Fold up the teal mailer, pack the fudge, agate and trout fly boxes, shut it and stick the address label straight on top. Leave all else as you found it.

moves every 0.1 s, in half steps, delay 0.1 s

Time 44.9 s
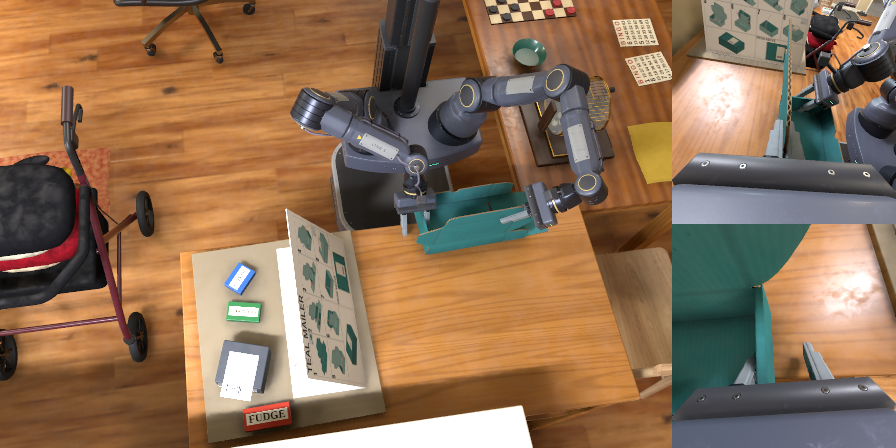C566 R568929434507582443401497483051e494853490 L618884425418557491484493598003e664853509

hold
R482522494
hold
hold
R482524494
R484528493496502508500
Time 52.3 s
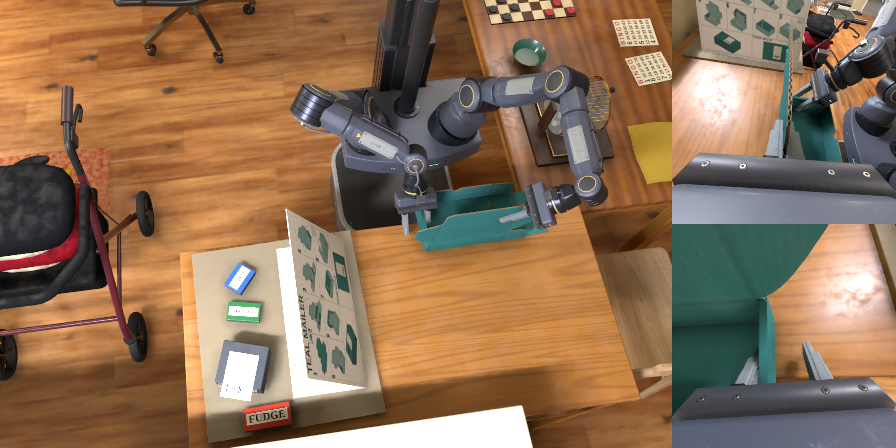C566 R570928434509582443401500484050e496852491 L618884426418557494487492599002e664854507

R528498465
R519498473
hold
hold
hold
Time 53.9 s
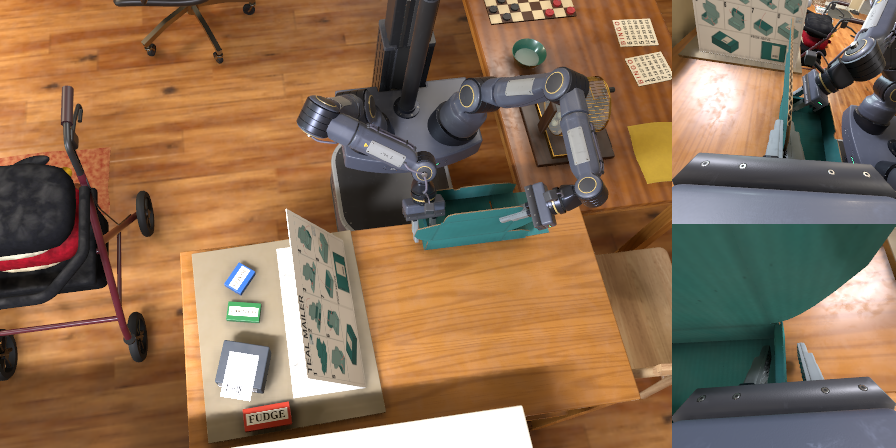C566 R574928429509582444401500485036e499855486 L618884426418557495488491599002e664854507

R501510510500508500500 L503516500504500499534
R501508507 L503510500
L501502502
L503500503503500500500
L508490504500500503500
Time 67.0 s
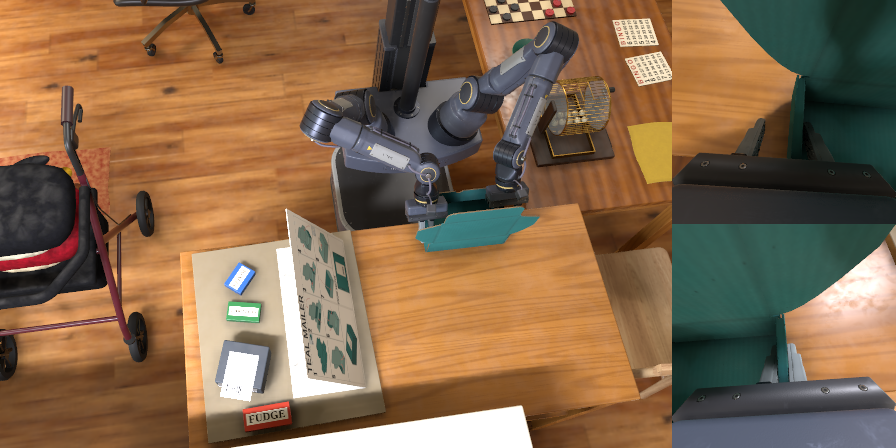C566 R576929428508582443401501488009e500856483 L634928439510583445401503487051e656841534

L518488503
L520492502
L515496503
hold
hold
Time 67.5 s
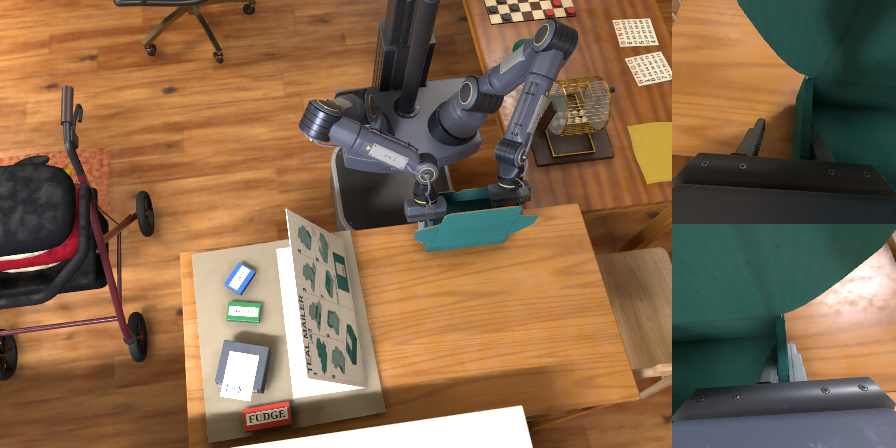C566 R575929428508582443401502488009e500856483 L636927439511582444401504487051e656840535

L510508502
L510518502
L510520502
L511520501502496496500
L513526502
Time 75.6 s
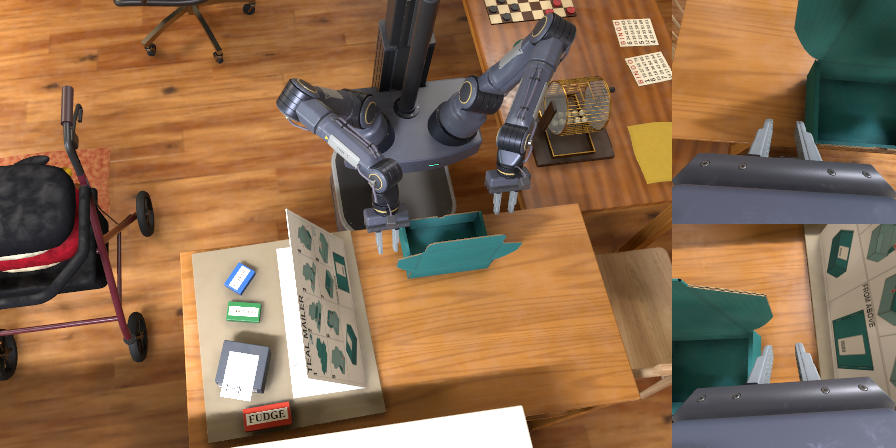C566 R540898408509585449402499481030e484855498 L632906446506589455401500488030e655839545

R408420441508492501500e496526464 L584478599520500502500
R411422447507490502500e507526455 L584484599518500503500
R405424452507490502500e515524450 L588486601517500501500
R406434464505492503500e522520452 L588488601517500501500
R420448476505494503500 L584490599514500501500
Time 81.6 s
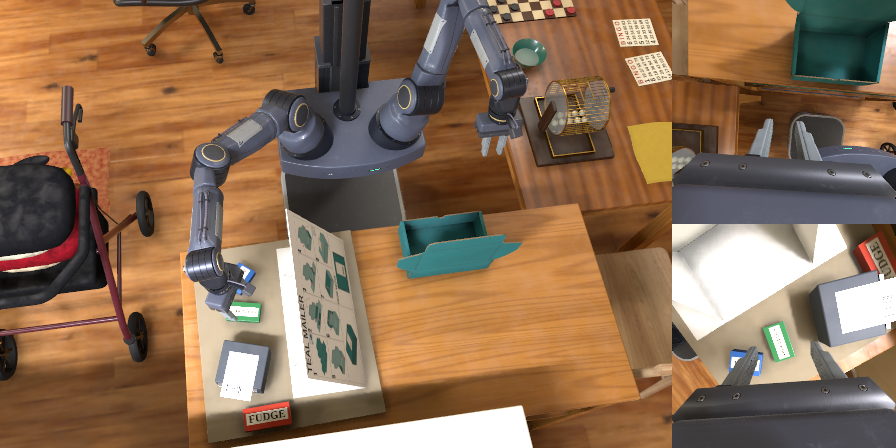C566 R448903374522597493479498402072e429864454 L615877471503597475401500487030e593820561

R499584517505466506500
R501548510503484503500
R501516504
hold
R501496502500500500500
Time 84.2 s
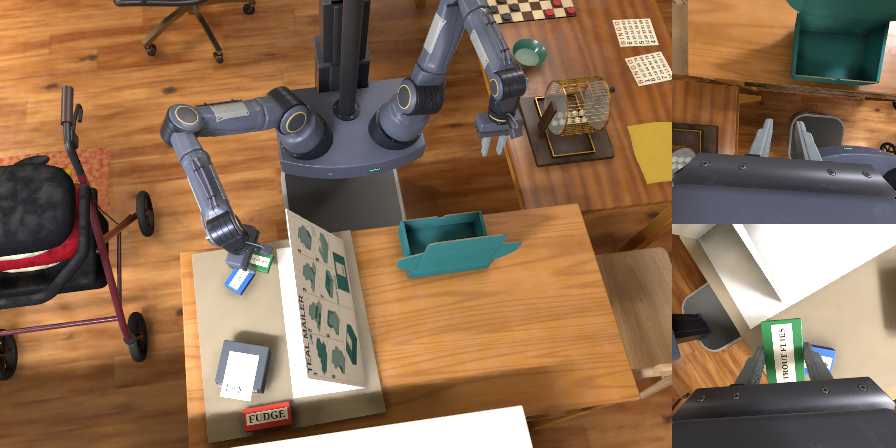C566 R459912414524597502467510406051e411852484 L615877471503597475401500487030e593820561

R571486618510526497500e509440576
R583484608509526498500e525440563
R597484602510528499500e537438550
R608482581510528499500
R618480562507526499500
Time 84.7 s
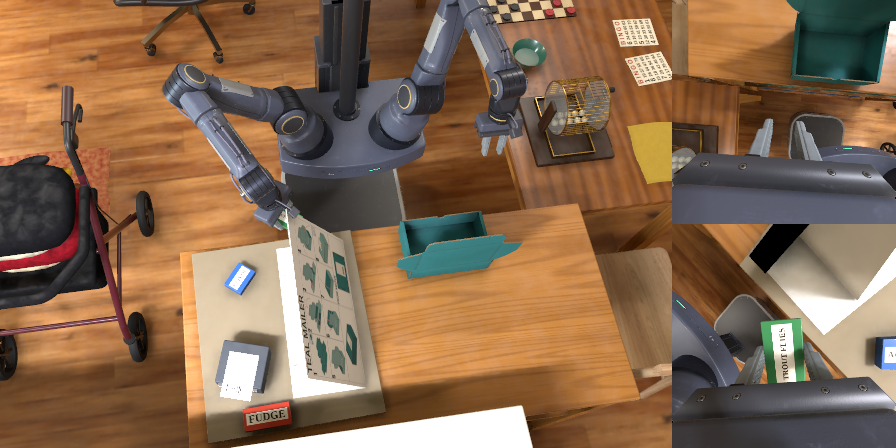C566 R482908442525597504445517418051e419836499 L615877471503597475401500487030e593820561

R624480541506526500500e552466469
R622482523504526502500e547486441
R621484507503526503500e552496422
R614486495500524503500e558500414
R616488485500524503500e569504408
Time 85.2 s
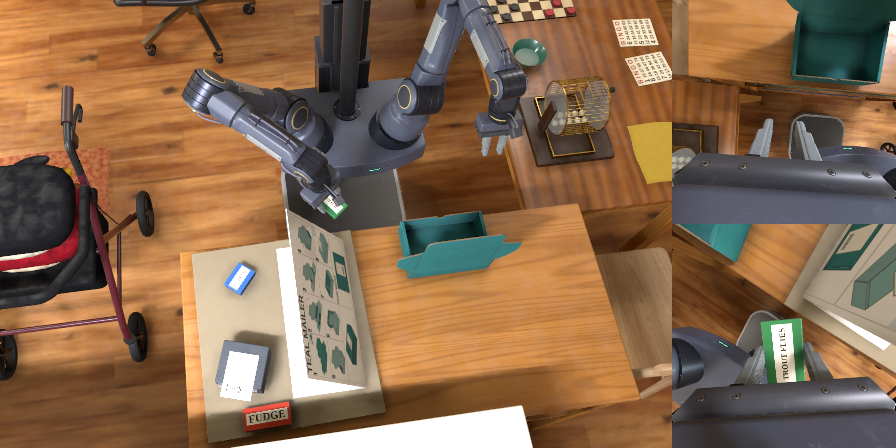C566 R513904447522598501427517434051e433831483 L615877471503597475401500487030e593820561

R620490477498528504500e586510406
R623492469497530505500
R630492458495530507500
R627496452494532508500
R626500448491532508500e638526443
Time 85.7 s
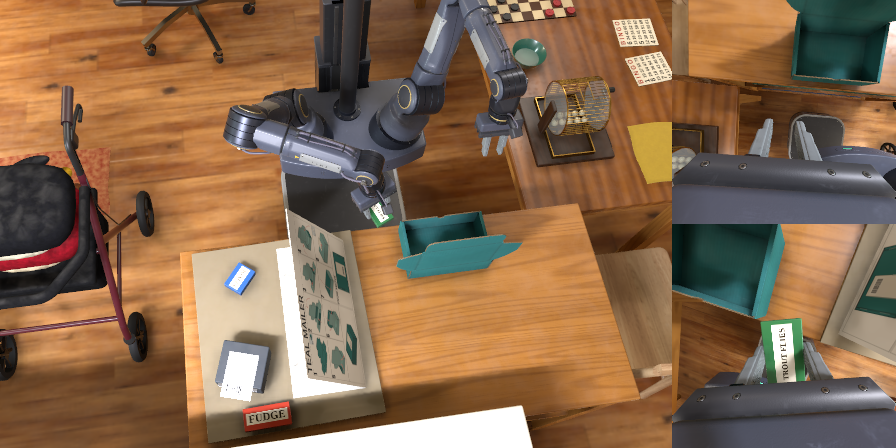C566 R546902438515599494411511456051e463834461 L616877471503597475401500487030e593820561

R622502446491532508500e640532457
R623508440489534509500e648540474
R611516442488532508500e640544489
R588532452488526505500
R555538466491518502500
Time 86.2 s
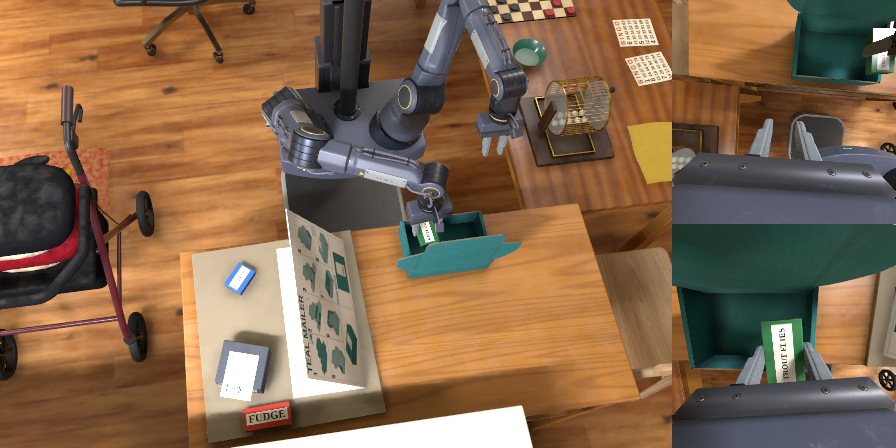C566 R576906424504599483402501482051e498845455 L616877471503597475401500487030e593820561

R524524482496510501500
R506506495
hold
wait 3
R496498501
hold
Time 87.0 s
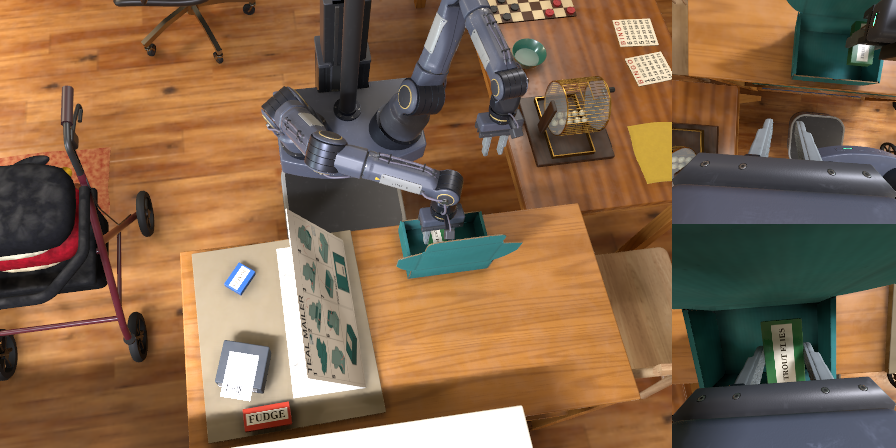C566 R579910421503598481401500486051e503847455 L616877471503597475401500487030e593820561

R496496501
hold
R497498503
R497500503
R498520501
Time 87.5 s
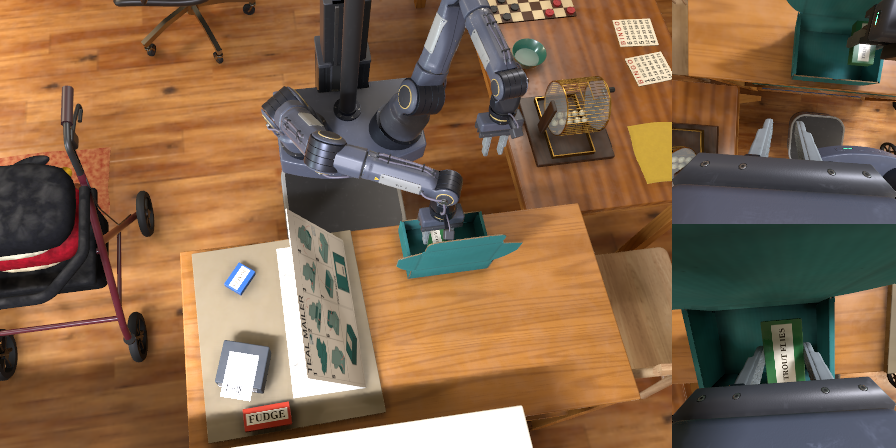C566 R579909421503598481401500486051e503847455 L616877471503597475401500487030e593820561

R498548501
R498570501
R497576503
R497570503e503528482
R498554501499500498512
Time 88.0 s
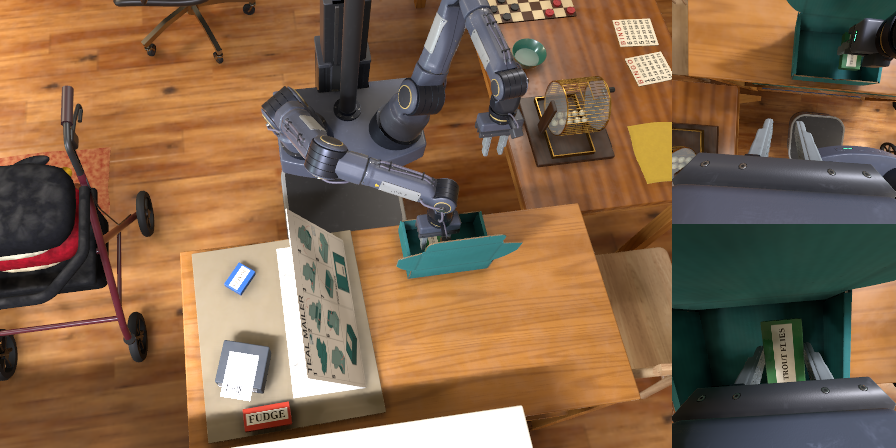C566 R579925421502598481401500486051e503852452 L616877471503597475401500487030e593820561

R498534501
hold
hold
hold
hold
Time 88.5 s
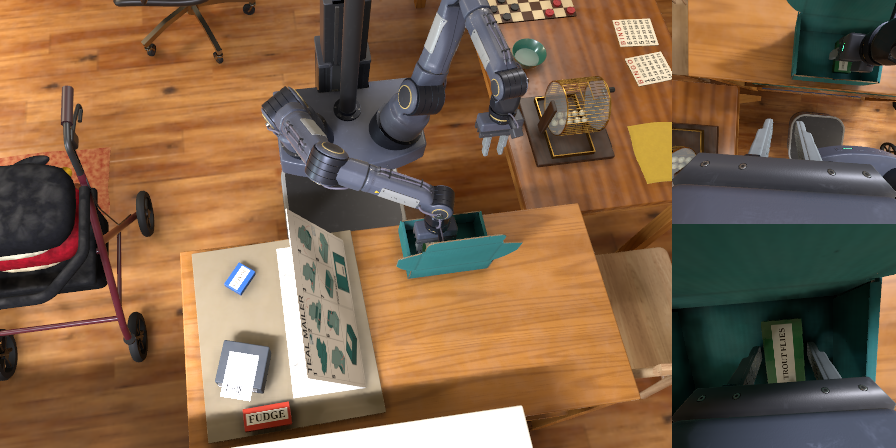C566 R579931421503598481401500486063e504854451 L616877471503597475401500487030e593820561

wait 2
R498458501
R497418503
R488392508500504500500
R470396515501508502513e473458520
R432424529500512503500e439450518
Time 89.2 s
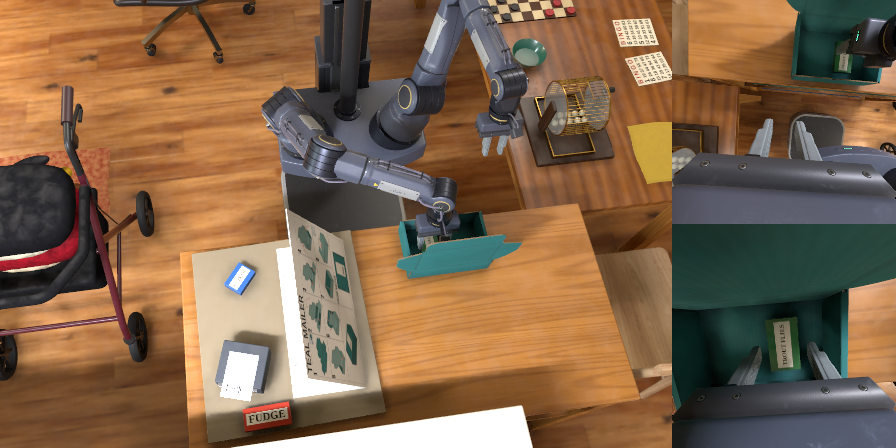C566 R577914422502598481401500488063e500846455 L616877471503597475401500487030e593820561

R396462538500518503500
R379486545500520503500
R376496545501520502500
R372502543501520502500e397456543
R372506541501520502500e402462549
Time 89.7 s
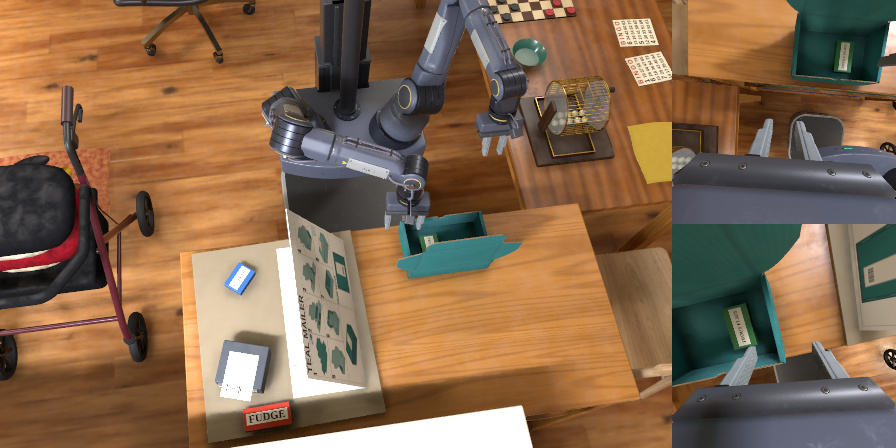C566 R550906432498598481400499504076e474832463 L616877471503597475401500487030e593820561

R372510538501520502500e406464559
R372510535501520502500e412466569
R373510532501518502500e421470580
R371512528501516502500e429472592
R371512521500516500500e441474600
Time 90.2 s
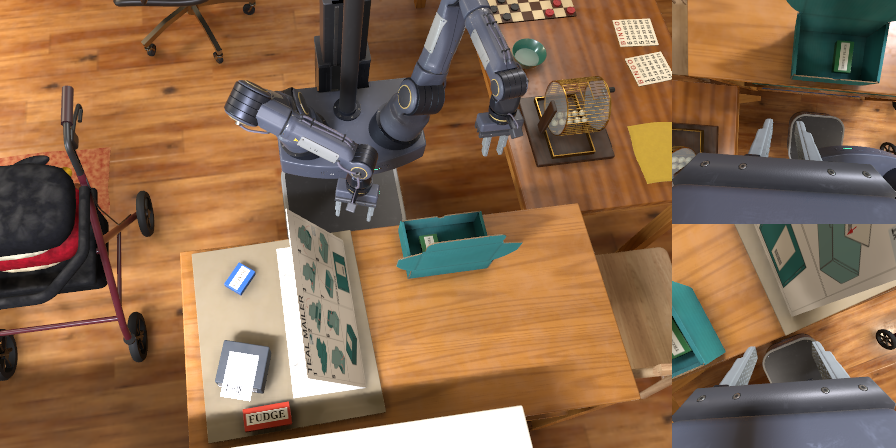C566 R516909440494598482402498521076e451823484 L616877471503597475401500487030e593820561

R373512514500516500500e458478602
R370512505500516500500
R374512497500514500500
R371510484500514500500
R375508470500514500500
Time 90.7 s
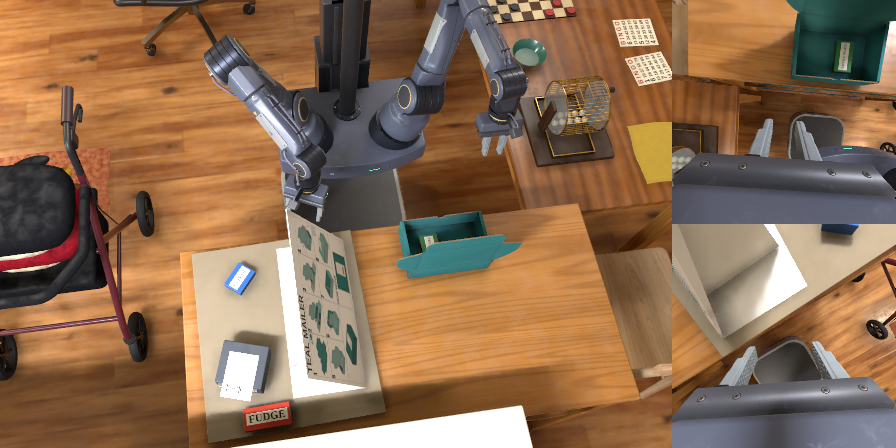C566 R482913442492598482406499535076e444818508 L615877471503597475401500487030e593820561

R381504449500514500500
R391500433500512500500
R403494414498512501500
R420490400498512501500
R440488389500512500500
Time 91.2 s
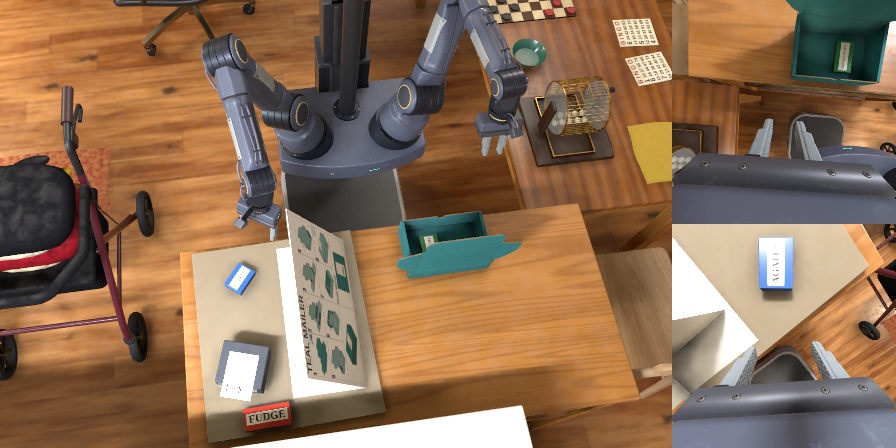C566 R453913424491598483411499546076e440821500 L615877471503597475401500487030e593820561

R455490389500510500500e470542412
R473504410497508500500
R487520438
R497516469498502501500
R501506489
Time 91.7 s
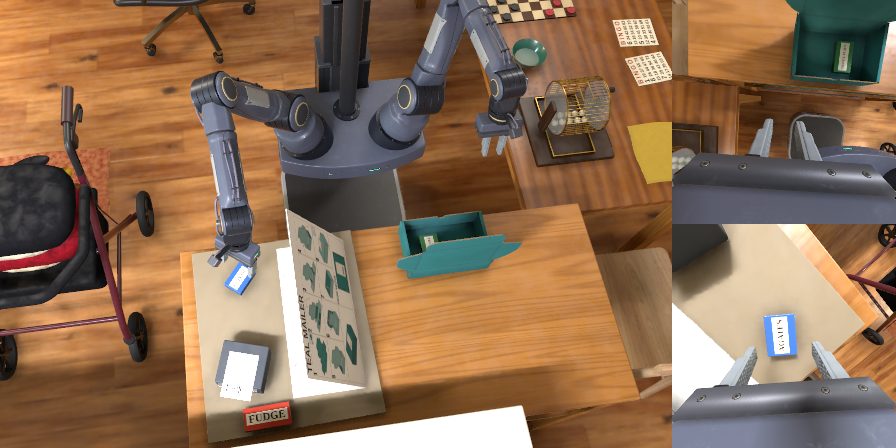C566 R444914401491598484414500552076e436830482 L615877471503597475401500487030e593820561

hold
hold
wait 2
R501498502
R504498502
hold
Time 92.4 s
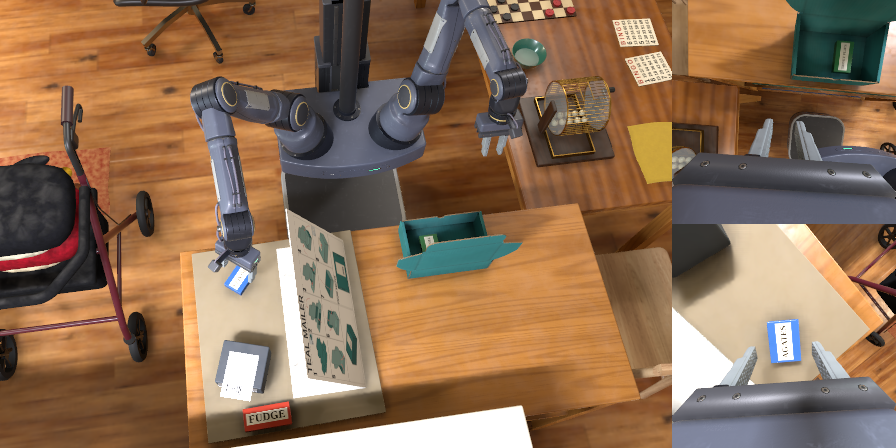C566 R444914400490598484415500552076e436830482 L615877471503597475401500487030e593820561

hold
hold
R496530498
R493560495
R495570497
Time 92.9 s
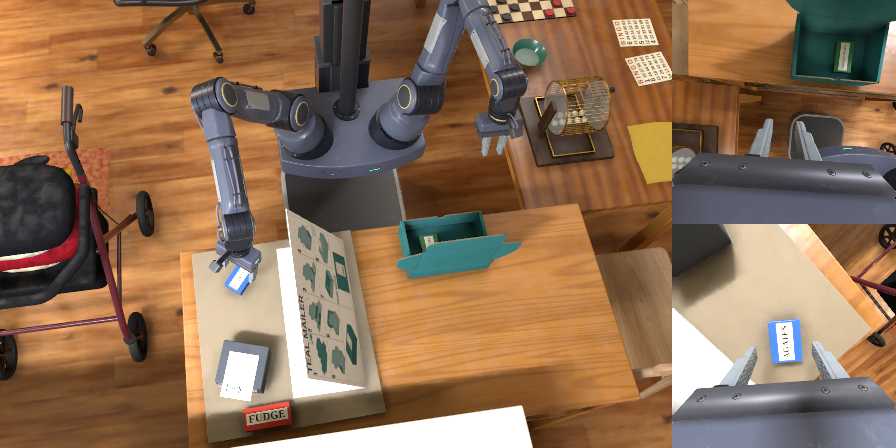C566 R444919400490598484415500552076e435832479 L615877471503597475401500487030e593820561

R498558501500500500474
R500532503
hold
hold
R500498503
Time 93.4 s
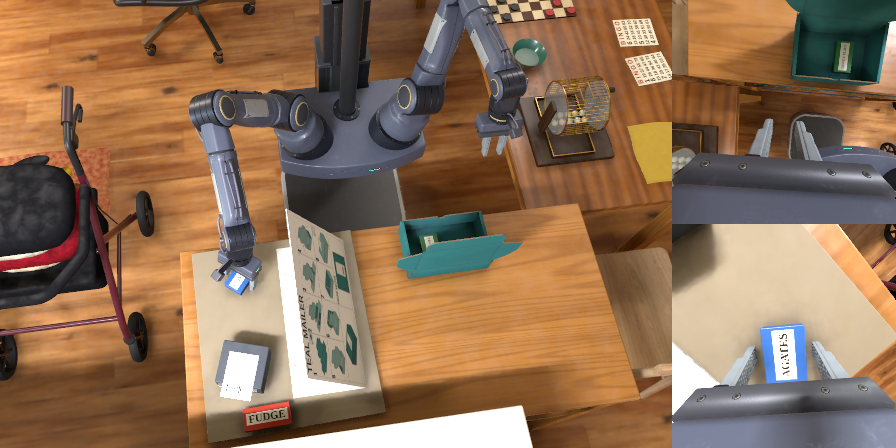C566 R443929400490598484415500552067e435834476 L615877471503597475401500487030e593820561

hold
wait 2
R500494503
R502466509
R507440520500496500500
R525442560500490500500
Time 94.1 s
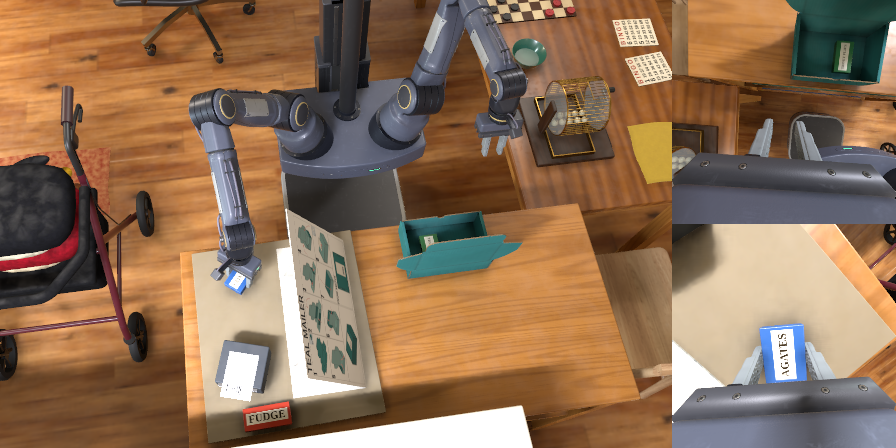C566 R444924401490598484414500552054e435831480 L615877471503597475401500487030e593820561

R542464598503484500500
R556478615503482500500
R566482617504482499500
R575482607504482499500
R586482598504482499500
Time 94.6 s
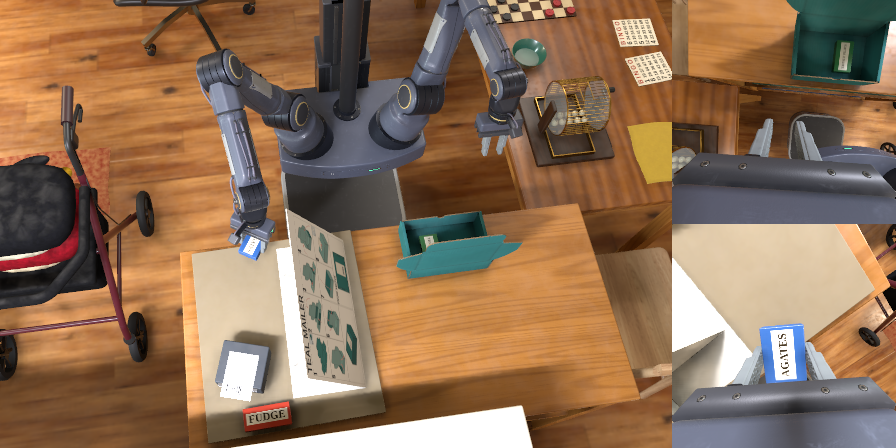C566 R457916427492598484408499539054e442819503 L615877471503597475401500487030e593820561

R602482584502482499500
R614484566502482499500
R623484543502482499500
R629484522502482499500
R633484505502482499500e499518409
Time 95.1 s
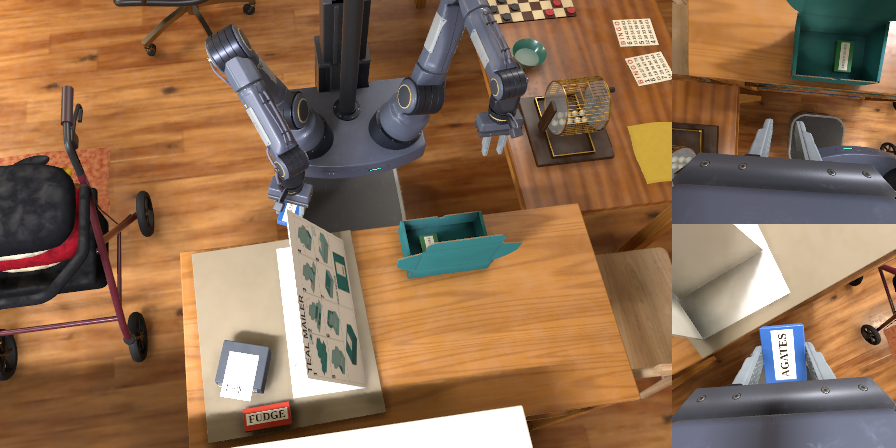C566 R485912444495599484403498523054e445818505 L615877471503597475401500487030e593820561

R634486494500484497500
R630486484500486497500
R634486478499484498500
R627488471499484498500
R625488468499484498500
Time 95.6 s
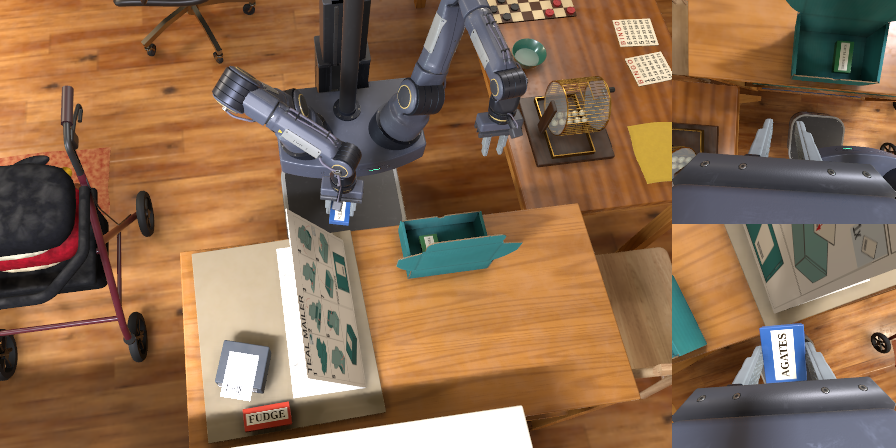C566 R521908441498599484400499508054e456825476 L615877471503597475401500487030e593820561

R622488465497486500500
R625488462496486498500e595540430
R624490460497486497500
R621492457497486497500
R620494456496488498500
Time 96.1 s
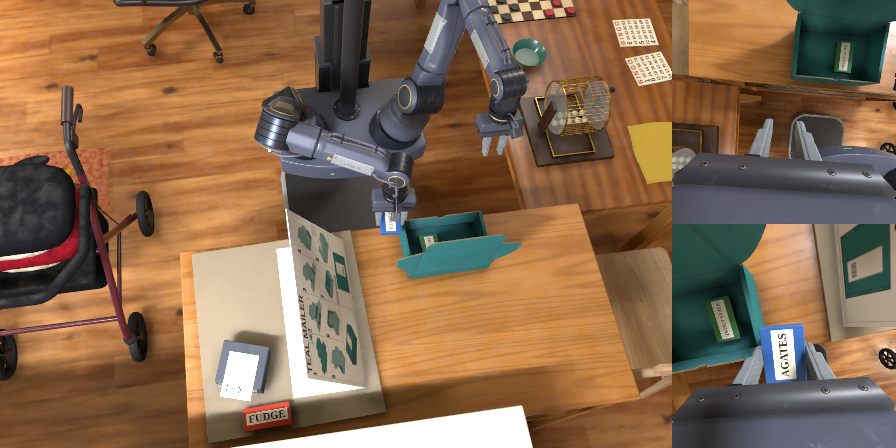C566 R554906431500599483400499495054e482836459 L616877471503597475401500487030e593820561

R616498457496488498500
R595512464497490500500
R566526473497492500500e565546487
R532520486
hold
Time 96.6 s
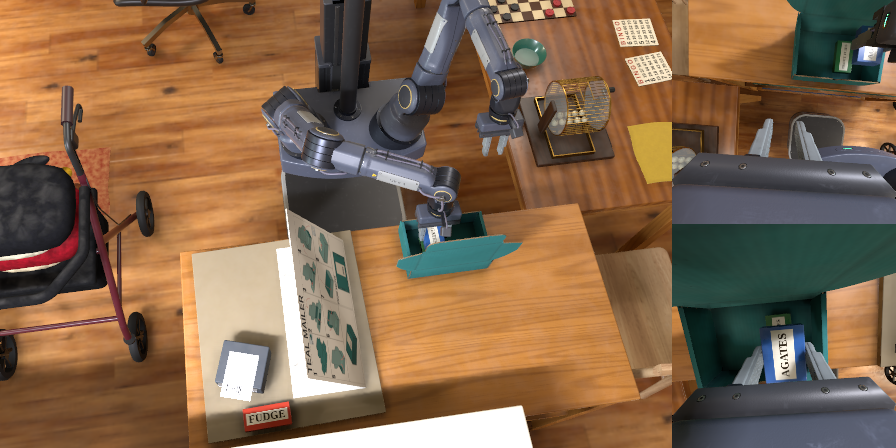C566 R579909422501598482401499486054e504847455 L616877471503597475401500487030e593820561

R497496500
hold
R497504500
R498536501
R498568501
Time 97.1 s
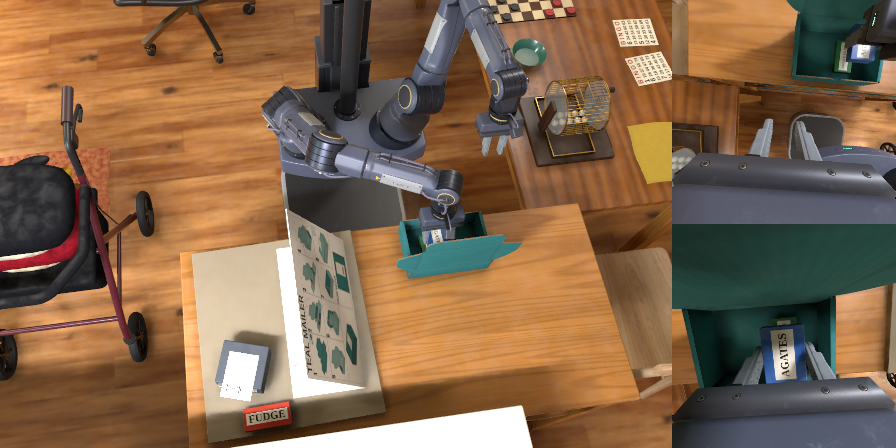C566 R579911421502598481401499486054e503848455 L616877471503597475401500487030e593820561

R498578501
R497568503499500498512
R496536501
hold
R498498501502500499500
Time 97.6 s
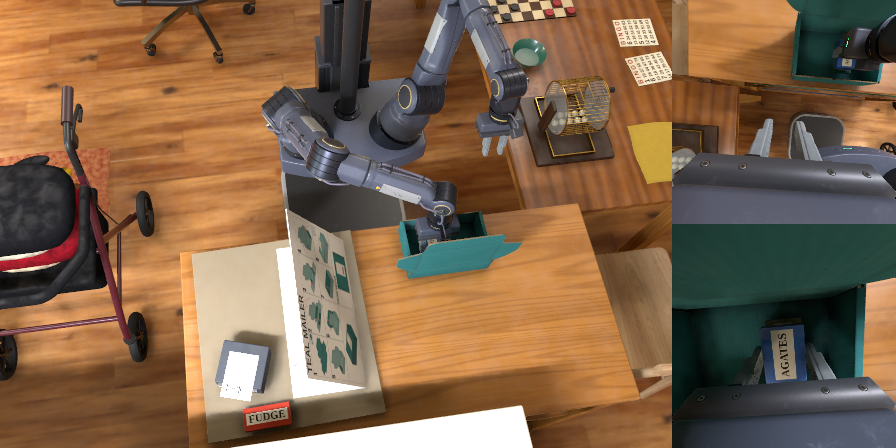C566 R579927421502598480401500486065e504852452 L616877471503597475401500487030e593820561

hold
hold
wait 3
R496498501
hold
hold
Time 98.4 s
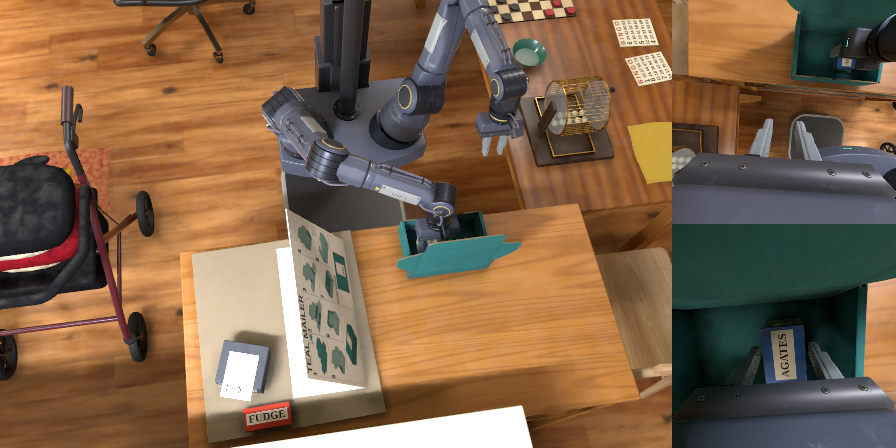C566 R579926421503598481401500486066e504852452 L616877471503597475401500487030e593820561

R497498503
hold
R498492501
R498458501e497492505
R495422504500500500505e492478512
R469410510500498503500e470464515
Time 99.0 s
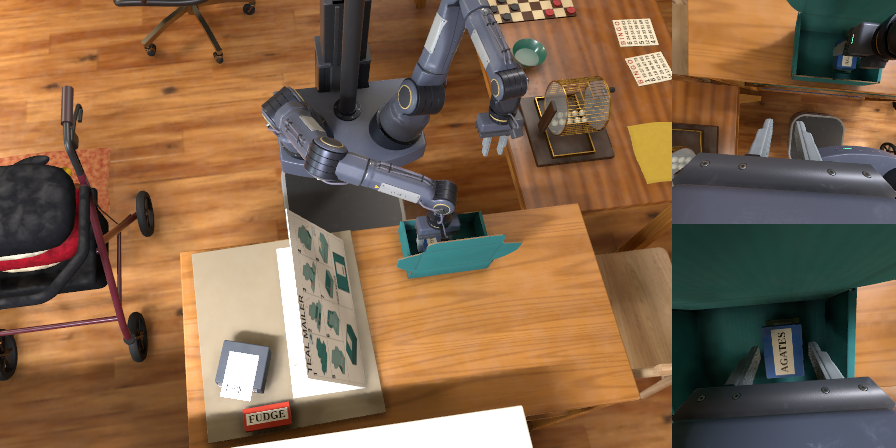C566 R579918421503598481401500486066e502849453 L616877471503597475401500487030e593820561

R439416518500496503500
R407440526501494504500
R384462533501494507500
R375478535501492507500
R374484537502492506500e394460535
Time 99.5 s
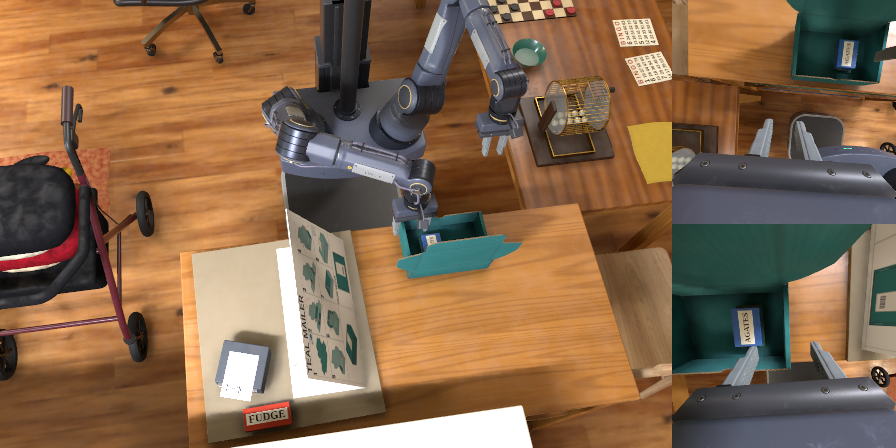C566 R554904428499598481402496481071e480835460 L616877471503597475401500487030e593820561

R372486538504492507500e393464544
R372488538502492509500e399466557
R372488538502492509500
R372488538504492507500
R372488538504492507500
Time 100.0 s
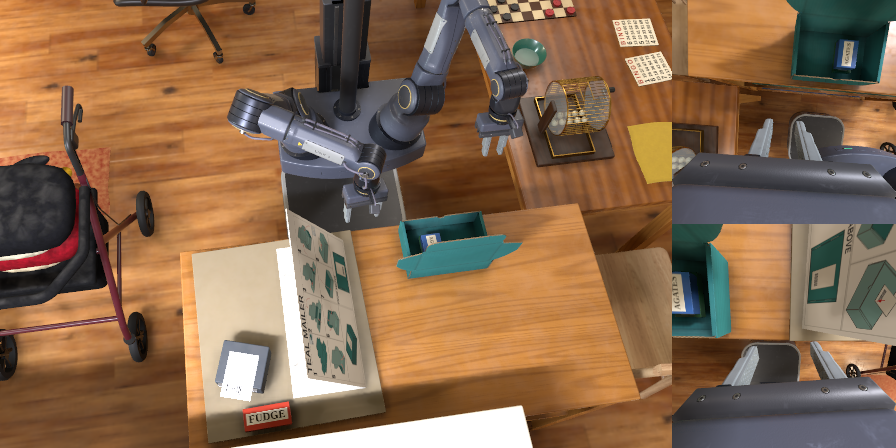C566 R521900437495598482404490473071e453825477 L616877471503597475401500487030e593820561

R374490537502492506500
R371488536501492507500
R371488536502492509500
R372486535504490507500
R371486531502490506500
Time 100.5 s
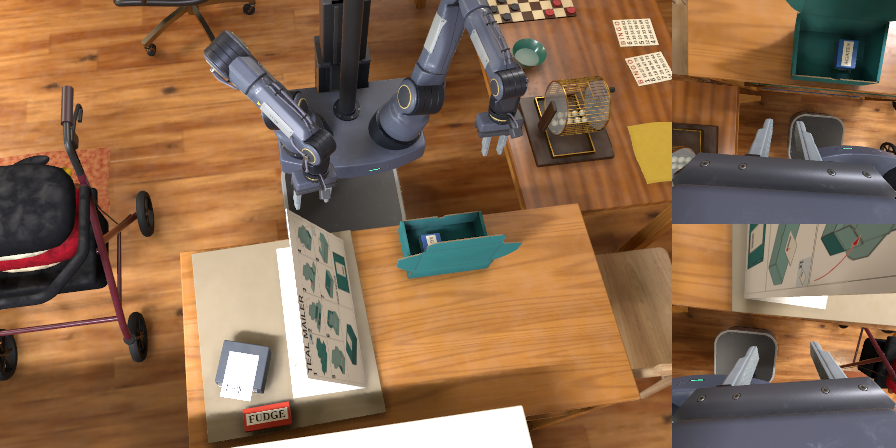C566 R490898445491598483407485466071e444818506 L615877471503597475401500487030e593820561

R374484528502490506500
R372484525502490509500
R372482522501490507500
R369482522502490506500
R369482522504490507500
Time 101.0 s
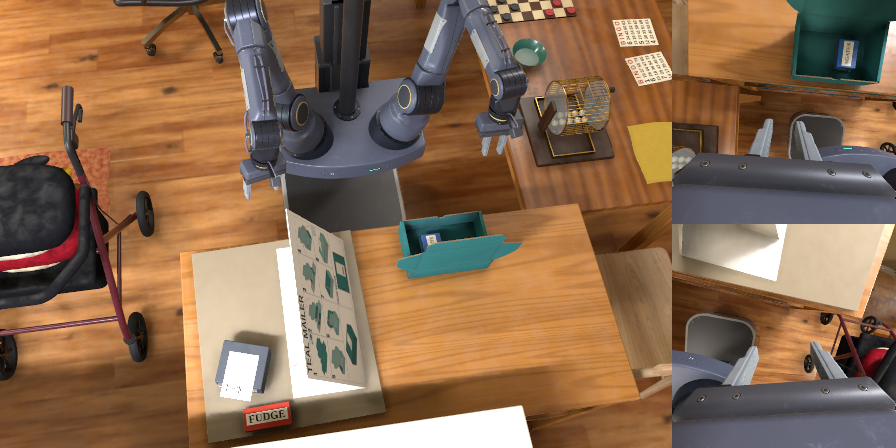C566 R453893452488598483412481457071e456816538 L616877471503597475401500487030e593820561

R368482520502488509500
R369482519501488507500
R366482519501488507500e507494489
R371484518504490507500
R369484519504490507500
